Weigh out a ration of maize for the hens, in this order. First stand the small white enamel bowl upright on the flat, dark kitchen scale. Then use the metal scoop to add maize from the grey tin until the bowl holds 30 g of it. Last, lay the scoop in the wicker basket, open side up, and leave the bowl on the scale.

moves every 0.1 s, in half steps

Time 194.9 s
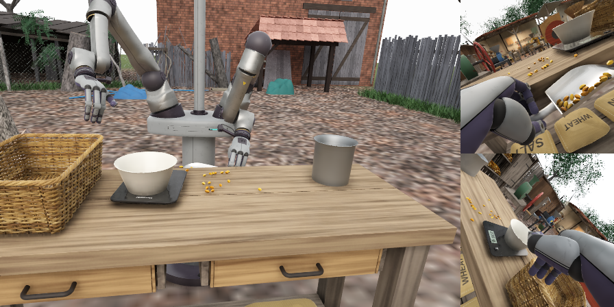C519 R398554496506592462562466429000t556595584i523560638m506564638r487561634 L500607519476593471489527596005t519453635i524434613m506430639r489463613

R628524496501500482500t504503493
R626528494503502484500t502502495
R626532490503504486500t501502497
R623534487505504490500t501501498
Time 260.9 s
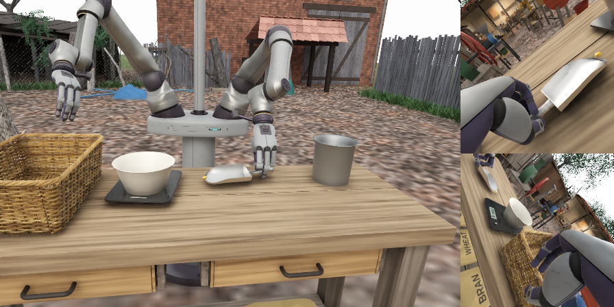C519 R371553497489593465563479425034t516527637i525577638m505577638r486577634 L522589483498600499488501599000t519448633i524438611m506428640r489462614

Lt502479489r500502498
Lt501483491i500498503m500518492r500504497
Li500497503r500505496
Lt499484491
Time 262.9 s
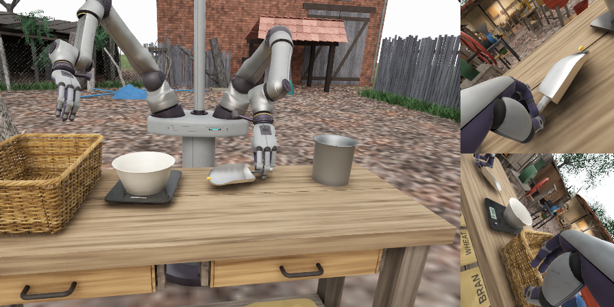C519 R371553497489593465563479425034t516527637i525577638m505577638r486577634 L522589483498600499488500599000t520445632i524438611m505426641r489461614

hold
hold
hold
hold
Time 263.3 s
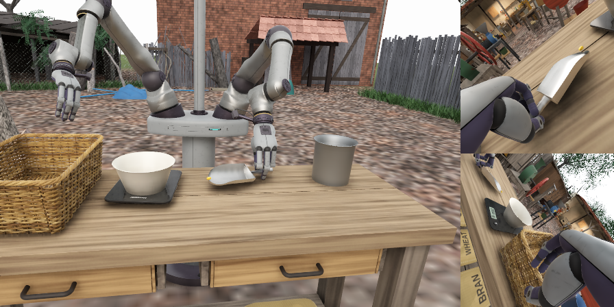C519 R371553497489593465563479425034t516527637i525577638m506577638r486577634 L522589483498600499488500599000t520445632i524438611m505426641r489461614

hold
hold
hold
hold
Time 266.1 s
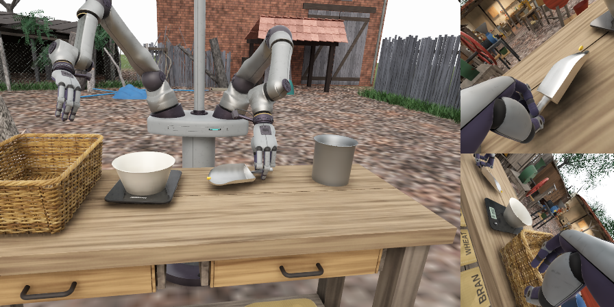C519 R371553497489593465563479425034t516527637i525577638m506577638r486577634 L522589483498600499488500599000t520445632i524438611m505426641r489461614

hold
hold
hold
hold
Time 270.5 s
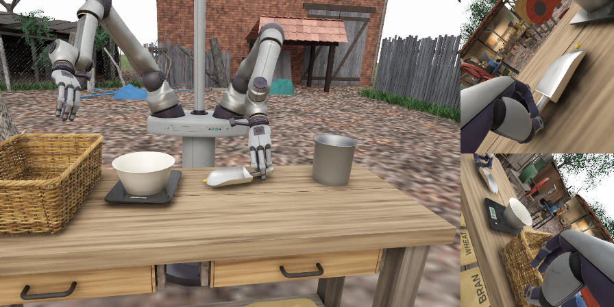C519 R371553497489593465563479425034t516526637i525577638m505577638r486577634 L522590483517598487508511599000t520445632i524438611m505427641r489464613

hold
hold
hold
hold
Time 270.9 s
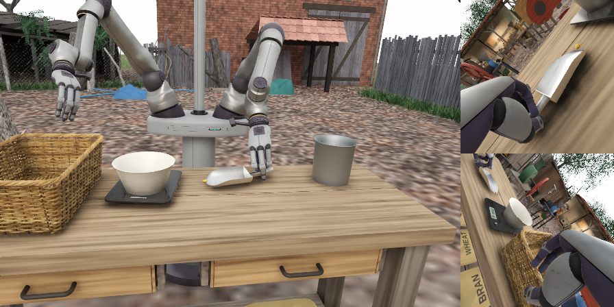C519 R371553497489593465563479425034t516527637i525577638m506577638r486577634 L522590483517598487508511599000t520445632i524438611m506427641r489464613

Lt498507502i500500501m500499500
Lt499518503i500500501m500494500
Lt501518502i500499500m500492500
Lt501518501i500499500m500492500
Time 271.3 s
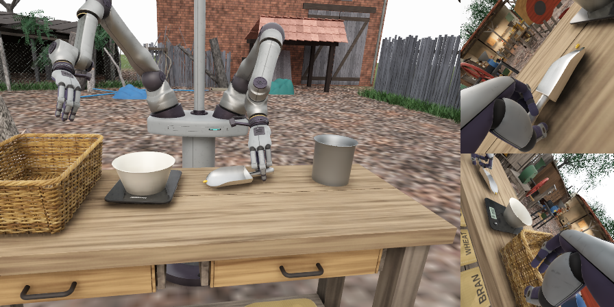C519 R371553497489593465563479425034t516527637i525577638m506577638r486577634 L523590483517598488508511599015t520460634i524438611m505420641r489464613

Lt499520501m500499500
Lt497523501m500504500
Lt496521501m500505500
Lt496517501m500504500
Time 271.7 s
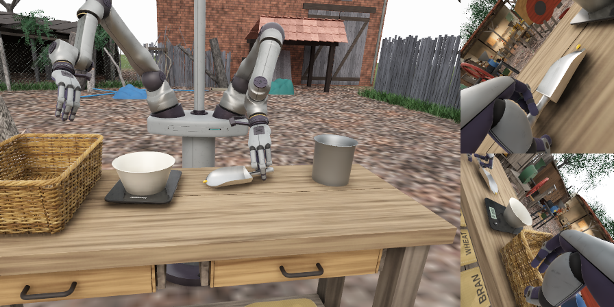C519 R371553497489593465563479425034t516526637i525577638m505577638r486577634 L522590483517598488507511599034t517480634i524438611m506422641r489464613

Lt497514501
hold
Lt500508501
Lt502507501
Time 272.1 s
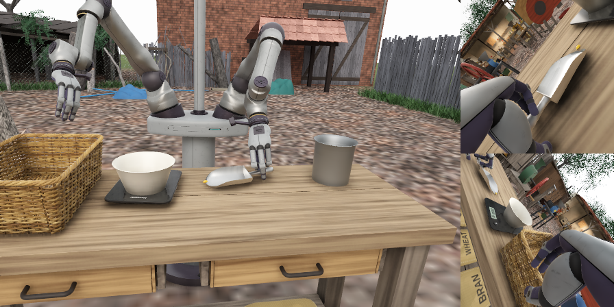C519 R371553497489593465563479425034t516526637i525577638m506577638r486577634 L522589483517598488507511599039t515486635i524438611m505424641r489464613

Lt504507501
Lt505507501
Lt505506500
Lt506506500
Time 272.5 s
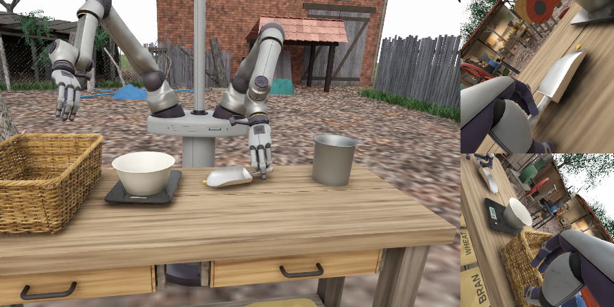C519 R371553497489593465563479425034t516527637i525577638m505577638r486577634 L523589483517598488508511599040t517488635i524438611m506424641r489464613

Lt506506500
Lt506506501
Lt506505501
hold
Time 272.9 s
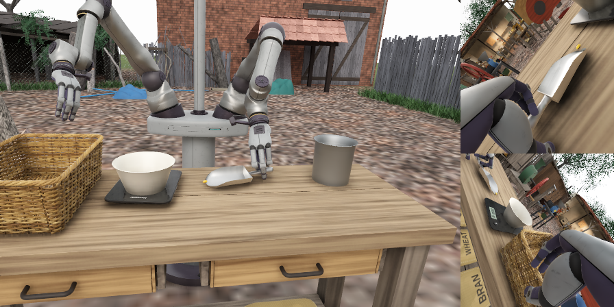C519 R371553497489593465563479425034t516527637i525577638m505577638r486577634 L523589483517598488508511599041t518489636i524438611m505424641r489464613

Lt505505500
Lt504505500
Lt502505500
hold
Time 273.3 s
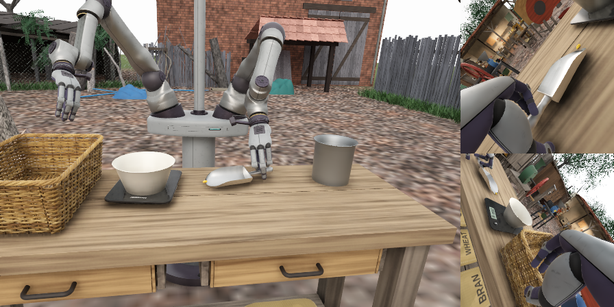C519 R371553497489593465563479425034t516527637i525577638m506577638r486577634 L523589483517598488508511599041t518489635i524438611m506424641r489464613

hold
hold
hold
hold
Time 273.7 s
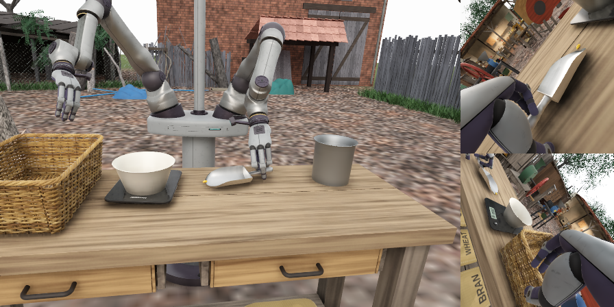C519 R371553497489593465563479425034t516527637i525577638m506577638r486577634 L523589483517598488508511599041t517489635i524438611m505424641r489464613

Lt503505500
Lt504505500
hold
Lt505504501
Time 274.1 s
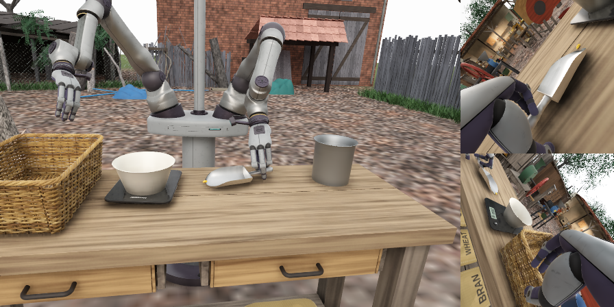C519 R371553497489593465563479425034t516526637i525577638m506577638r486577634 L523589483517598488508511599042t518489635i524438611m506424641r489464613

hold
hold
Lt504505500
Lt503505500
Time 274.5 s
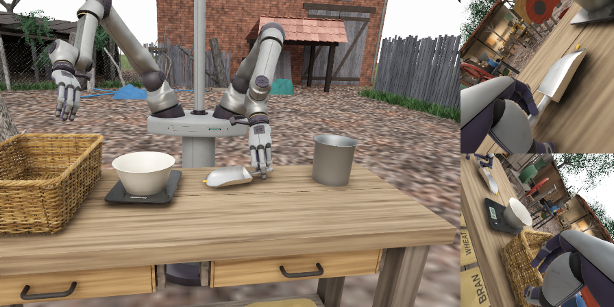C519 R371553497489593465563479425034t516527637i525577638m506577638r486577634 L523589483517598488508511599041t518489635i524438611m506424641r489464613

Lt502505500
hold
Lt502504500
hold
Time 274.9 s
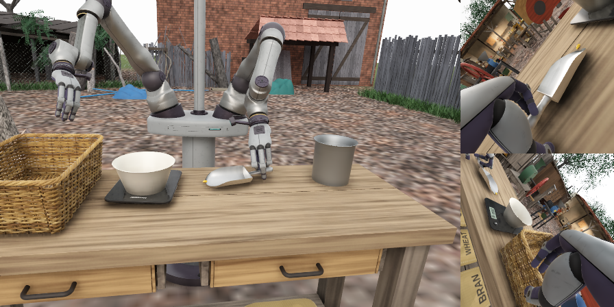C519 R371553497489593465563479425034t516526637i525577638m506577638r486577634 L523589483517598488508511599042t517489635i524438611m505424641r489464613

hold
Lt503504501
hold
hold
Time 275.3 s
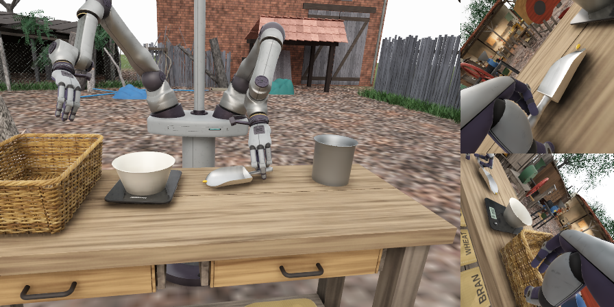C519 R371553497489593465563479425034t516526637i525577638m506577638r486577634 L522589483517598488508511599041t517488635i524438611m505424641r489464613

hold
Lt502505500
Lt501505500
hold
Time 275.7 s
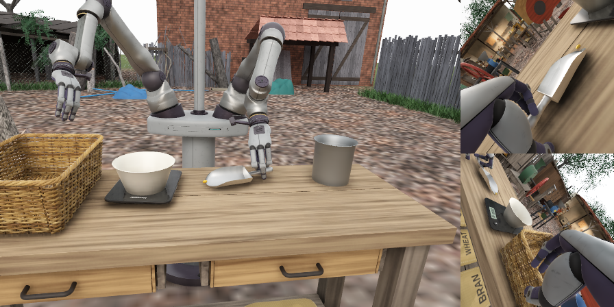C519 R371553497489593465563479425034t516527637i525577638m506577638r486577634 L522589483517598488508511599041t517489635i524438611m506424641r489464613

Rt500498500i500502500m500502500r500502500 Lt501504500
R512498497502502498500t500492500i501507500m500508500r499508500 L500506498
R525494492502502494500t500487500i501512500m500513500r499513500 L500504496
R549488484501502492500t500484500i501516500m500516500r499515500 L499494492t502504501
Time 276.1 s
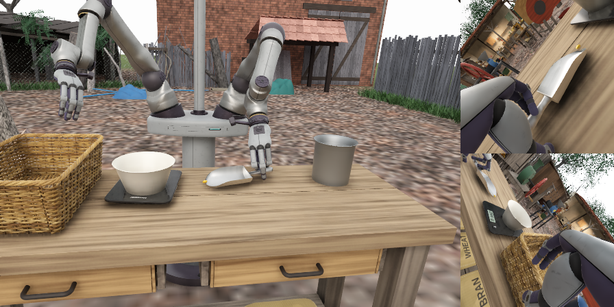C519 R375552496492594466561478424054t516517637i526586638m506587638r485587634 L522589483517598488507511599043t517490635i524438611m505424641r489464613

R574484476505502490500t500483500i502517500m500517500r498517500 L499482490
R598484472512504495500t500482500i502517500m500517500r499517500 L501460490t501503500m500499499
R608486470514504503500t500486500i501513500m500513500r499513500 L501444492500500500500t499501500m500498498
R591488477513504507500 L504448496t498501500
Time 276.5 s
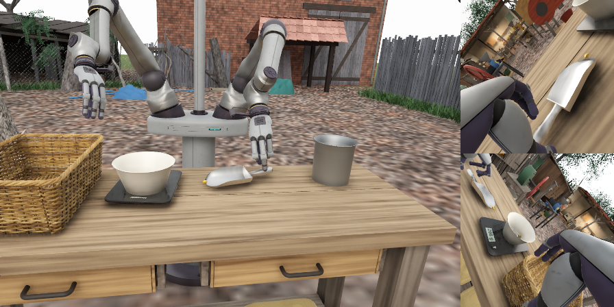C519 R396549491492596475559484421094t516496637i528606638m506607638r483607634 L522580481517598488507511599047t518494636i524438611m505423639r489464613

R557492484509504507500 L504462500m500498498
R537496491507504508500 L506472502498498500500
R535496491505502508500 L508474501
R537496491505502508500 L506472502
